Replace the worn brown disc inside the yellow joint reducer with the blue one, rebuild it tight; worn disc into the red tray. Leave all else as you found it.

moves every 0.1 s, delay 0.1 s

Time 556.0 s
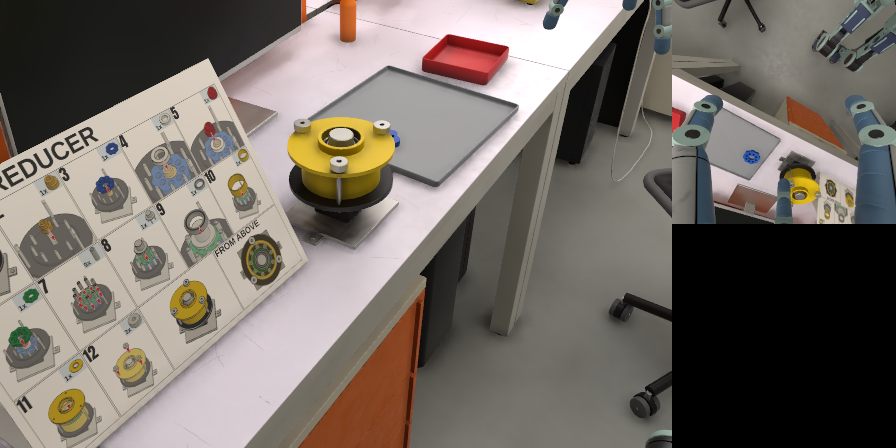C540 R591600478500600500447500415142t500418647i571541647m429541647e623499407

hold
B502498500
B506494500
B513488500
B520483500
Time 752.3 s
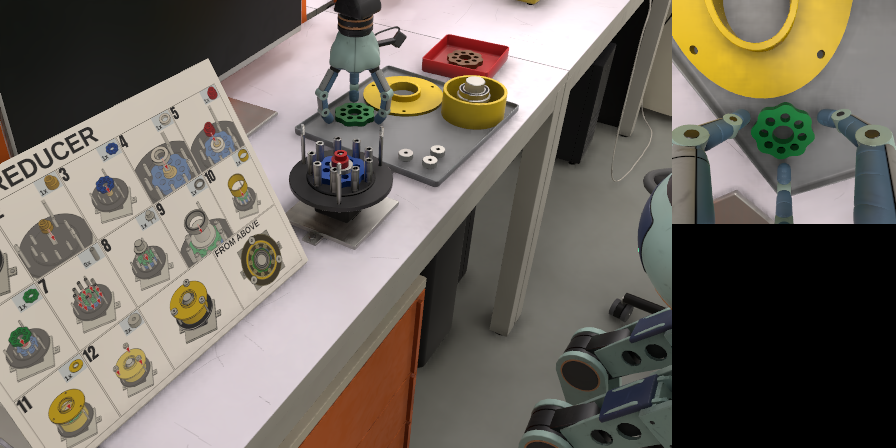C540 R507667537500600500498500400085t500449647i544525646m456525646e560549494

hold
Rt500505500i495498500m504497500
hold
Rt500505500m504497500
Rt500505500i496498500m504498500
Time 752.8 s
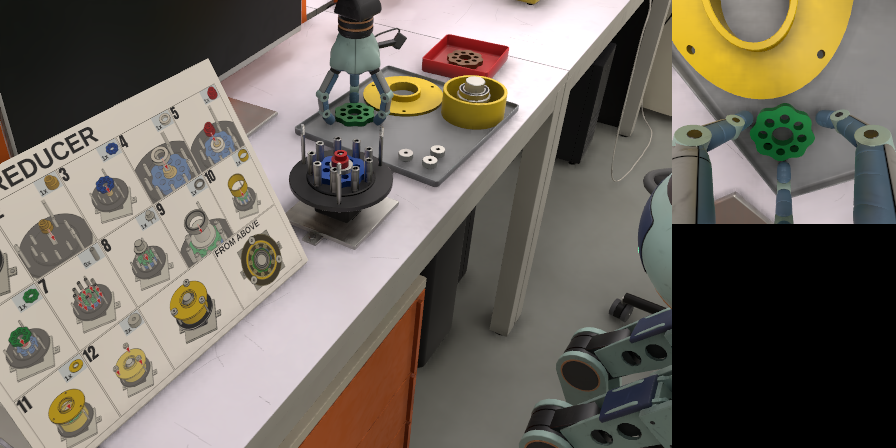C540 R507667537500600500498500400079t500453647i541524646m459524646e560550494

Rt500505500i496497500m504498500
Rt500505500i496497500m504498500
Rt500505500i496498500m504498500
Rt500505500i496498500m504498500
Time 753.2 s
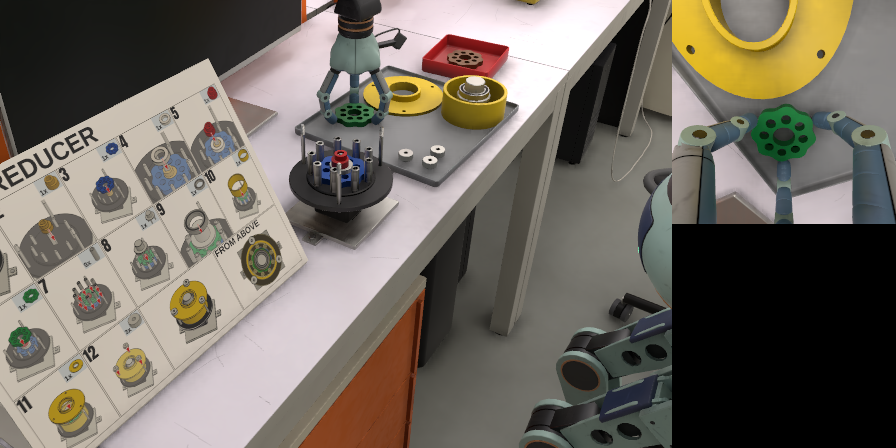C540 R507667537500600500498500400070t500459647i538522646m462522646e560549494

Rt500501500i499499500m501499500
Rt500504499i494497499m505497499
Rt500507498i490494498m510494498
Rt500509498i488493498m512493498
Rt500509498
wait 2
R500488500
R500474497
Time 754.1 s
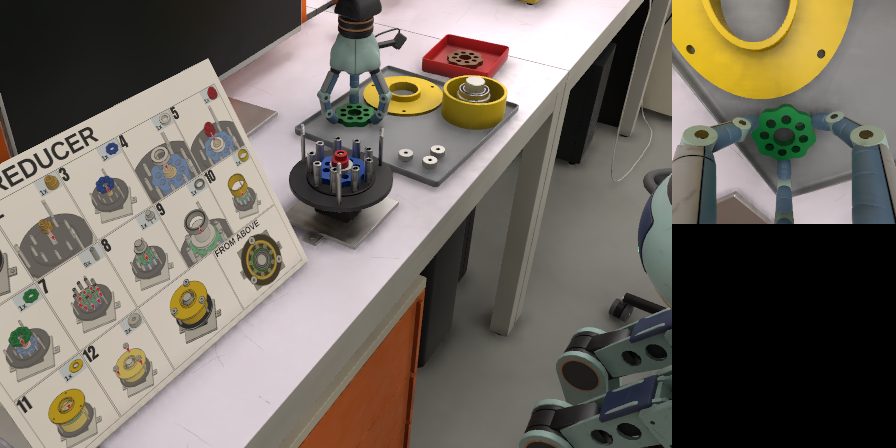C540 R507666537500600500498500400067t500460647i537521646m464521646e560549494

R499465488500501500500
R498464477500502499500
R496465466500503499500
R495467457500503500500
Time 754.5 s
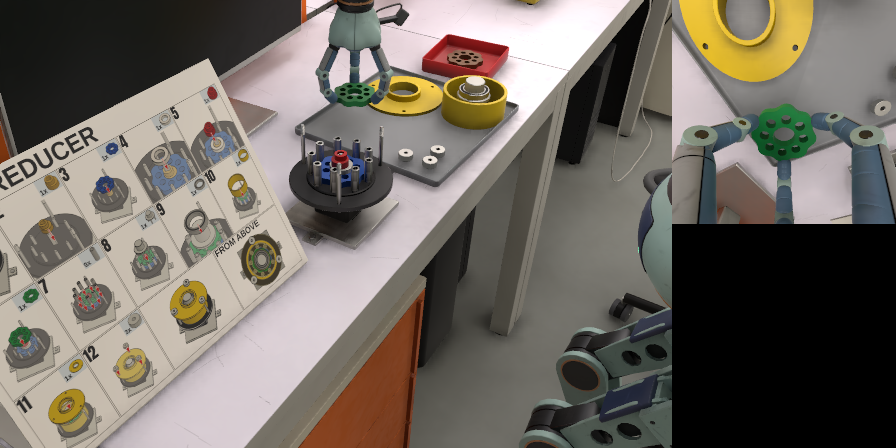C540 R507652530500600500496500400066t500460647i537521646m464521646e562539489

R495467452500504500500
R496467451499504500500
R496467451499503499500
R495470453499503499500
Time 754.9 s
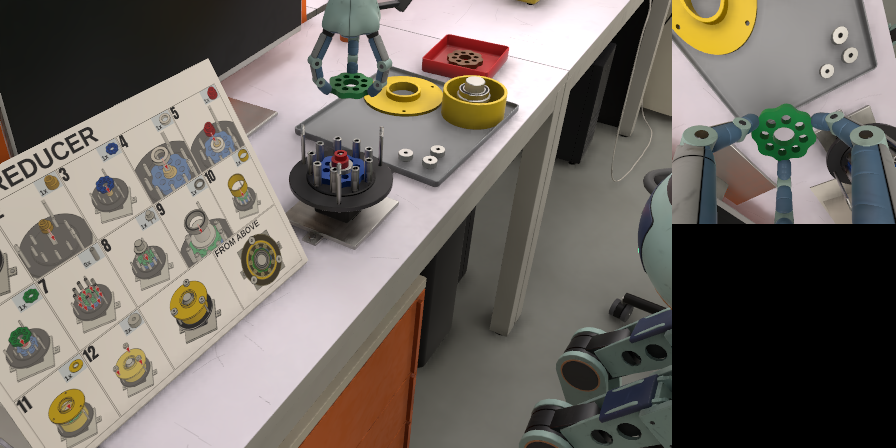C540 R505638510499600500491500400066t500460647i537521646m464521646e566524477

R495477457500503500500
R496485460499503500500
R495492455499504500500
R495497448499504500500
